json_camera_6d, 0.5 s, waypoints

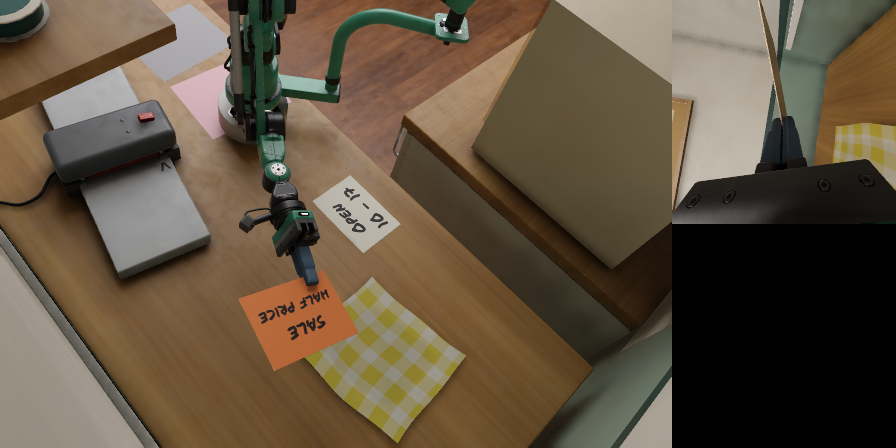R -39 79 821, 31 85 -43, -47 53 71, 0. Camera 947, 14 -51 -85
{"arm": {"position": [-0.039, 0.079, 0.821], "rotation": [-0.828, 0.015, -0.560, -0.467, 0.533, 0.705], "gripper": 0.000}}

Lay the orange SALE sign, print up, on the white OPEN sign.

{"arm": {"position": [0.033, 0.048, 0.883], "rotation": [-0.417, 0.313, -0.853, -0.569, 0.642, 0.514], "gripper": 0.000}}
